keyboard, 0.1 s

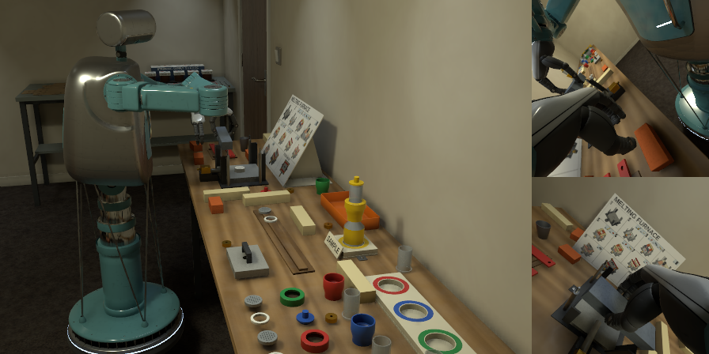R -166 522 2045, -2 100 7, 97 0 23, 34, tips 15 22 124, 21 71 125, 4 71 125. L -282 596 2218, 4 100 0, -22 1 98, 39, tips 15 -20 124, 21 -74 125, 4 -74 125. Base. Camera 699, 0 32 95, 100 1 0

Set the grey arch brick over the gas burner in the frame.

R> f5 x15 L> x1
